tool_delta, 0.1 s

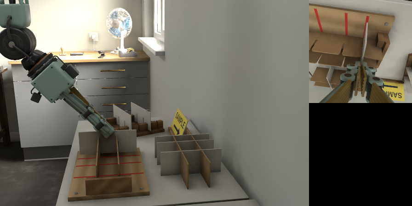R -147 330 939, 65 75 9, -13 0 99, 2. Base. Camera 433, 0 26 97, 100 1 0

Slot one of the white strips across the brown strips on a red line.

R507499510500500500498 B500500500
